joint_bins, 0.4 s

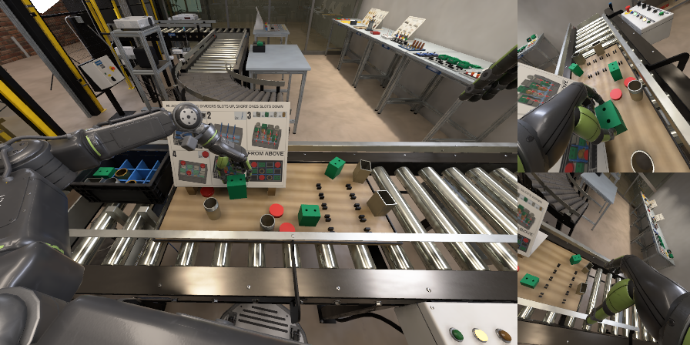R joints 138 64 -91 108 -82 97 -136, 404 -295 436, 0 0 -100, 100 0 0, 96, tips 15 -12 123, 21 106 124, 4 106 125, -13 107 122, -28 104 102. L joints 84 53 -84 101 114 -64 -27, 436 143 152, -20 -5 -98, -30 95 1, 35, tips 15 -13 124, 15 -80 125, 6 -45 63, -10 -42 56, -22 -41 51. Torso joints 465. Base. Head 10 47. Camera 102 13 561, 67 12 -73, 17 -98 0

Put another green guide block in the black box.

128 128 128 127 128 128 128 255 128 128 128 128 128 128 128 128 128 128 128 128 128 128 128 145 150 124 136 115 118 177 51 128 128 128 128 128 128 128 128 128 128 128 128 128 128 128 127 128 128 128 128 128
